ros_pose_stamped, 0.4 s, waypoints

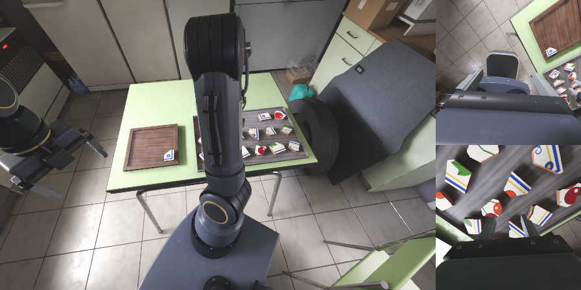R 200 -500 67, 0 0 -100, -100 -2 0, 55. L 373 -59 318, 0 0 -100, 0 -100 0, 110. Base. Head -60 55. Camera 7 -64 686, 28 -49 -82, -87 -49 0
right_pose: {position: {x: 0.1996, y: -0.5001, z: 0.0670}, orientation: {x: -0.715, y: 0.699, z: 0.000, w: 0.002}}
right_gripper: {position: 0.0551}
left_pose: {position: {x: 0.3728, y: -0.0587, z: 0.3177}, orientation: {x: -1.000, y: 0.000, z: 0.000, w: 0.000}}
left_gripper: {position: 0.1100}
base: {forward: 0.0000, left: 0.0000, turn_left: 0.000}
head: {pan: -1.053, tilt: 0.968}

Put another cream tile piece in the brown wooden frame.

right_pose: {position: {x: 0.1129, y: -0.5912, z: 0.0674}, orientation: {x: -0.855, y: 0.519, z: 0.001, w: 0.000}}
left_pose: {position: {x: 0.3728, y: -0.0586, z: 0.3178}, orientation: {x: -1.000, y: 0.000, z: 0.000, w: 0.000}}
head: {pan: -1.052, tilt: 0.968}
